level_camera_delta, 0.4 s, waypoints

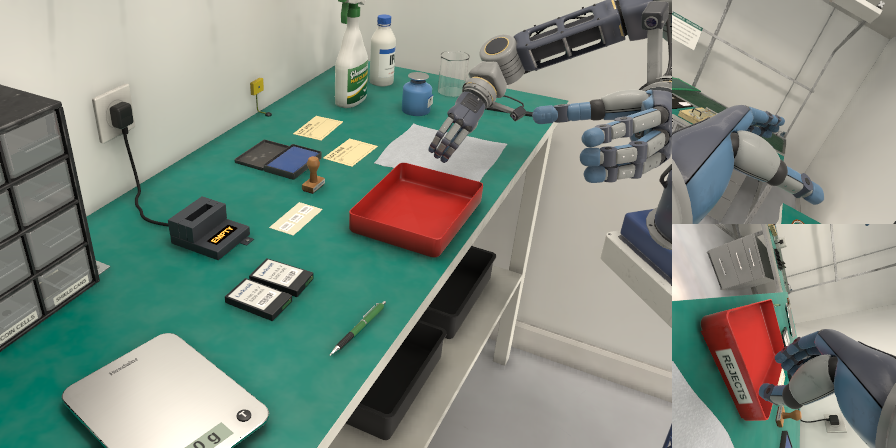R 210 590 1171, -50 86 -12, -29 -29 -91, 31, tips 13 18 104, 18 61 105, 3 62 105, -10 62 102. L 194 244 531, -99 8 -13, -11 19 98, 81, tips 13 10 103, 18 -89 104, 3 -89 105, -11 -90 102. Camera 669, 1 54 84, 100 -1 0

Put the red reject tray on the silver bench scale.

R498506500500500500501t500500500i500500500m500500500r500500500 L500500500500500500500
